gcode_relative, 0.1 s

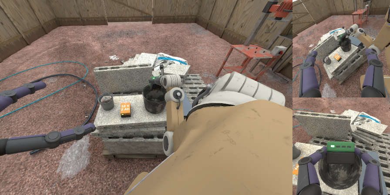R 399 -586 901, 66 -51 -55, -61 -79 0, 67, tips 0 -44 146, 0 40 146. L 294 -70 1182, 19 -91 -38, -96 -9 -26, 126, tips 0 75 146, 0 -74 147. Camera 73 -65 1353, 44 -54 -71, -78 -63 0

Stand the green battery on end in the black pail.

T1 G91 G1 X0.0 Y0.0 Z0.0 A0.0 B0.0 C0.0 S52.4
